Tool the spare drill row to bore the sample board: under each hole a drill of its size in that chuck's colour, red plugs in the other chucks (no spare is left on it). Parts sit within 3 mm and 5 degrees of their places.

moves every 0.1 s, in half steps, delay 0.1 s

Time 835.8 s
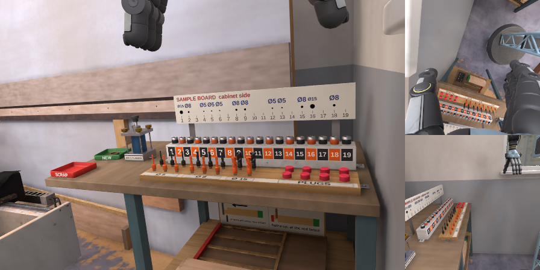C512 R510489327500600500401500510152t500408676i530590678m500590678r470590678e455326367

hold
B505500498
B518500492
B534500485
B545499481
B548499480
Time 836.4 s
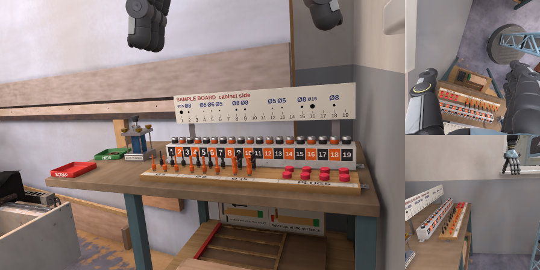C512 R511489333500600501401500513152t500408676i530590678m500590678r470590678e456326372

B541499483
B527500489
hold
hold
hold
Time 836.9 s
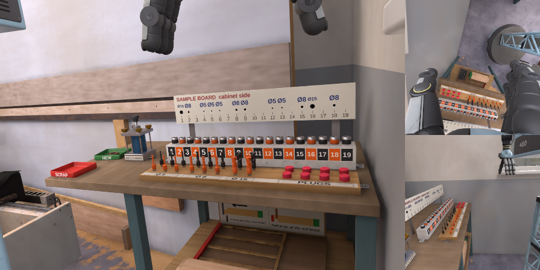C512 R512489342500600500401500517152t500408676i530590678m500590678r470590678e459326385

hold
hold
hold
hold
R500502500
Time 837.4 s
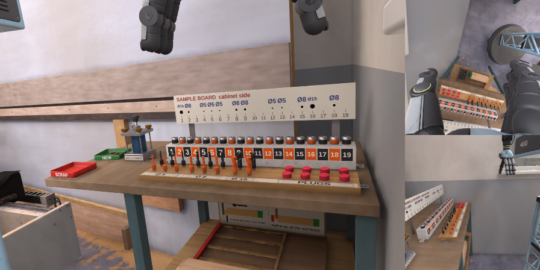C512 R512489342500600500401500517152t500408676i530590678m500590678r470590678e459326385

R500510502e500512500
R500524500e500526500
R500540500e500540500
R500550500e504548499
R500554500e504550499
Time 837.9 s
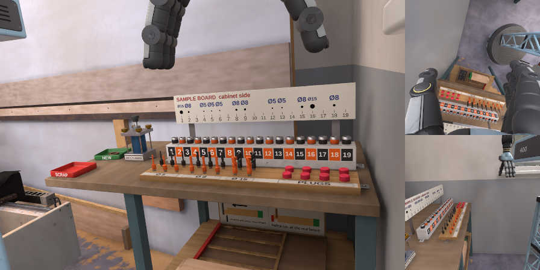C512 R512495342500600500401500517152t500408676i530590678m500590678r470590678e459331385

R500550500e502548498
R498548500e502546498
R498544500e500544500
R500542500e498542502
R500544500e500544500
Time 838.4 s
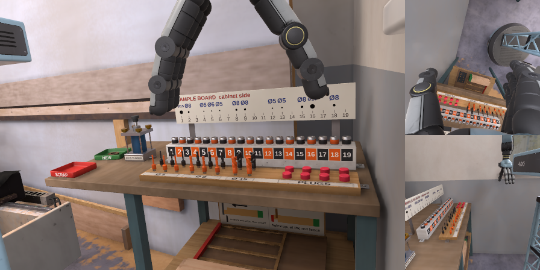C512 R512508342500600500401500517152t500408676i530590678m500590678r470590678e460344385

R498542500e500542500
R498540500e498540500
R500538500e496540501
R500530502e492538503
R500518500e492524503
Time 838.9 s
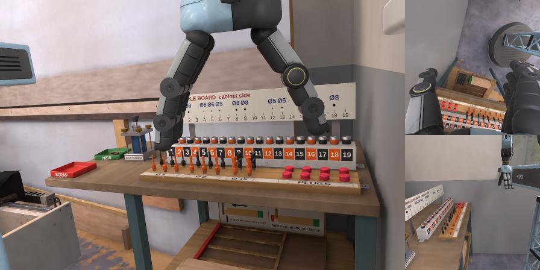C512 R511519342500600500401500517152t500408676i530590678m500590678r470590678e460355385

R500504500
hold
hold
hold
hold
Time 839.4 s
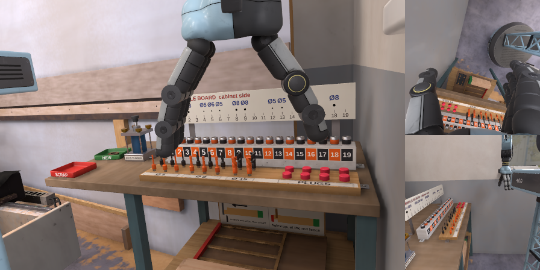C512 R512520342500600500401500517152t500408676i530590678m500590678r470590678e459357385

hold
R502502502
R503504506500498500500
R505504511
R506506513500496502500e512508518
R508506517502496502500e515510524
R511508522502494502500e517512526
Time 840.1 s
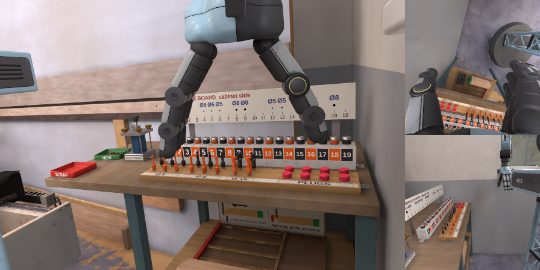C512 R512521343500600500401499515152t500408676i530590678m500590678r470590678e460358387

R511510526502494502500e517514528
R513512528500494502500e516516532
R514512532500492502500e517518539
R516512534500492502500e519518543
R517512539502490502500e518520547
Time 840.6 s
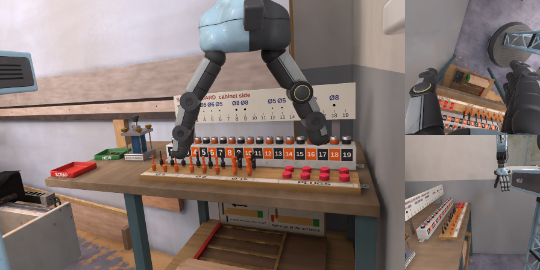C512 R516524351497600501400497509152t500408676i530590678m500590678r470590678e465363397

R521512541502490502500e516522548
R521512543500490502500e515524552
R520512545500488500500e513524556
R522510547500488500500e512524560
R524510549500488500500e510526560
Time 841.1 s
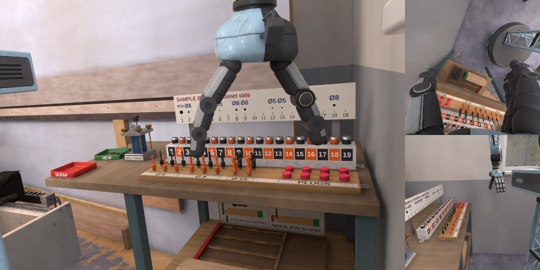C512 R521527361496600501400496500152t500408676i530590678m500590678r470590678e468368408

R524510551500486500500e506526561
R522510551500486500500e504528561
R522508551500486498500e502526563
R524506551500488498500e498526560
R522506551500488498500e496526560
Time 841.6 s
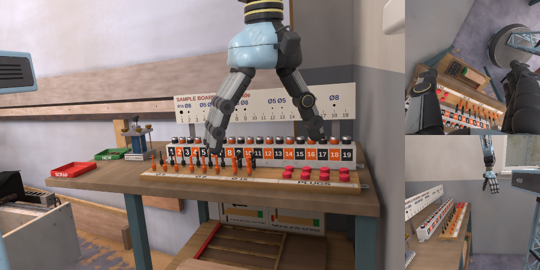C512 R527529374496600501401496488152t500408676i530590678m500590678r470590678e470375424

R520504551500488498500e495524558
R520502551500486498500e493522554
R518502547500488498500e492522549
R516502544501488496500e490520547
R515502540501490496500e488518543
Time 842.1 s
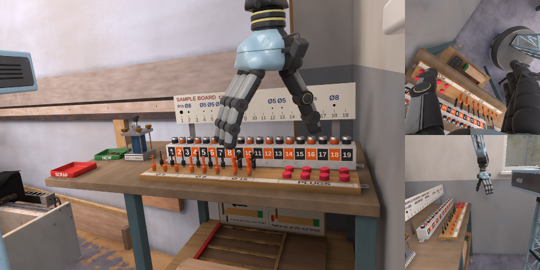C512 R532530387497600500403497477152t500408676i530590678m500590678r470590678e468381439

R513500538500490498500e489516537
R510500532498492498500e490514533
R509500527498492498500e490510527
R507500521500494498500e493510521
R506500515e496508514
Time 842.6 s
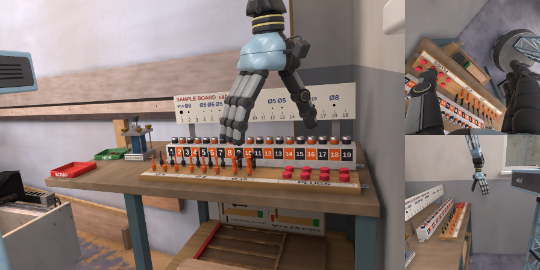C512 R536530397499600500405499469152t500408676i530590678m500590678r470590678e466385449

R503500508e497504508
R499500506500498500500e498500504
Re500500502
hold
hold
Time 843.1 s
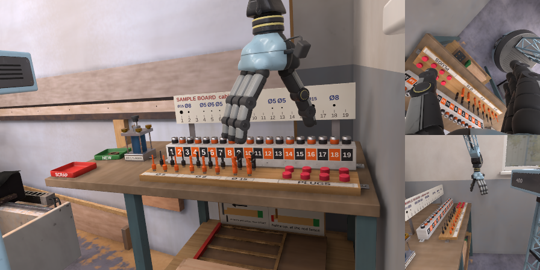C512 R537530399500600500406500467152t500408676i530590678m500590678r470590678e465386451

hold
Ri500504499r500504499
Ri500514494r500514494
Ri500522488r500522488
Ri500520488r500520488
Ri500516489r500516489
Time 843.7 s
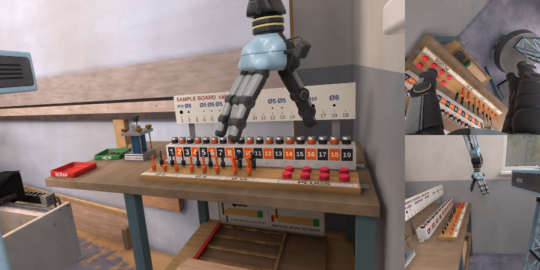C512 R536530399500600500406500467152t500408676i530607670m500590678r470607670e465386451

Ri500514489r500514489
hold
hold
R501496504t500501500
R505494509t500504500m500496500
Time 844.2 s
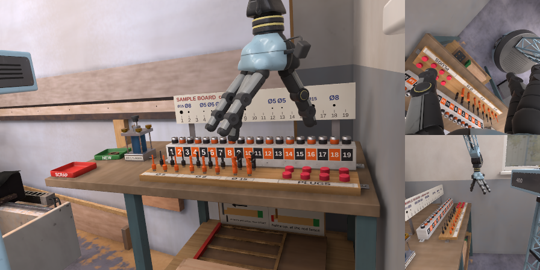C512 R536530399500600500406500467152t500407676i530624658m500590678r470624658e465386451

R508496517t500507500i500501499m500493500r500501499
R513504526500498500500t500510500m500490500
R518510535t500510500m500490500
R519516543500496498500t500509499m500490499
R520522547t500508499m500490499
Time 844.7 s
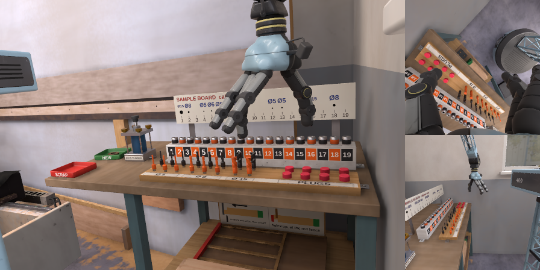C512 R540531405500600500406500466135t500419676i530625657m500577679r470625657e465388453

R522524551500496498500t500506500m500490500
R524526549500496498500t500506500m500490500
R524528549502496498500t500507500m500489500
R522530549502496498500t500508500m500489500
R524532549500494498500t500508500m500489500
